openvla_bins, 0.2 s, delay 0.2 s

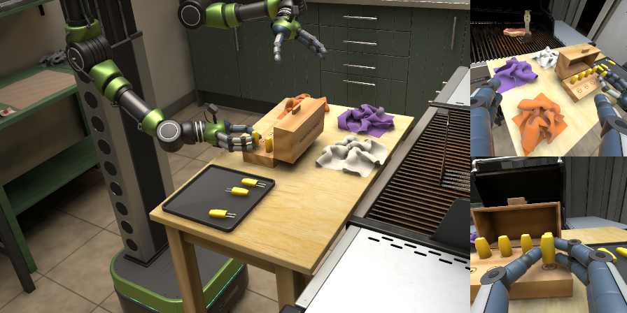R 46 -45 1304, 83 19 -52, -54 47 -70, 15, tips 0 -17 145, 12 15 146, -12 15 146. L 192 -298 1466, 31 83 -47, -93 17 -32, 126, tips 0 75 145, 12 -74 147, -12 -74 147. Base. Camera 687, -11 -85 -51

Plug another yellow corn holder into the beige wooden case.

128 128 128 128 128 128 41 128 126 128 128 132 128 128 132 128 128 128 128 128 128 128 255 128 128 128 128 128 128 128 128 128 128 128 128
